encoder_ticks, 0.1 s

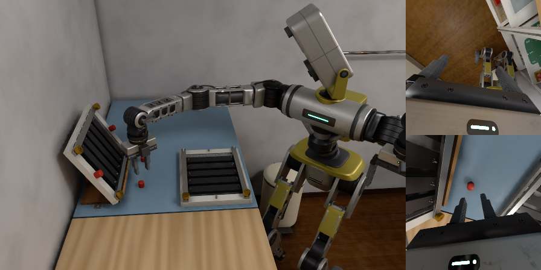R joints 90 43 -80 46 -97 97 102, 568 -418 87, 0 1 -100, -99 16 0, 33. L joints 125 75 -91 123 118 -112 50, 300 300 222, 0 0 -100, -7 -100 0, 110. Torso joints 324. Base. Camera 1129 361 818, -64 -56 -53, -66 75 0
3074,2538,1139,2569,947,3155,3203,33,3474,2896,1018,3451,3385,776,2620,110,324,0,0,2048

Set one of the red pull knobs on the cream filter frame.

3077,2526,1136,2526,940,3149,3171,33,3474,2896,1018,3451,3385,776,2620,110,324,0,0,2048
